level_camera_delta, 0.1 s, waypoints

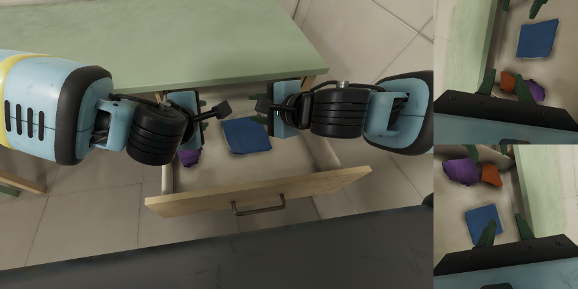R 98 338 321, -42 63 65, -10 -75 66, 42. L -36 339 299, 24 64 73, 10 74 -67, 42. Base. Head -8 58. Camera 1179, 0 85 53, 100 0 0

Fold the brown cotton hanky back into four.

R429469488528497507505 L429469488529503501505 B500500500 E500500
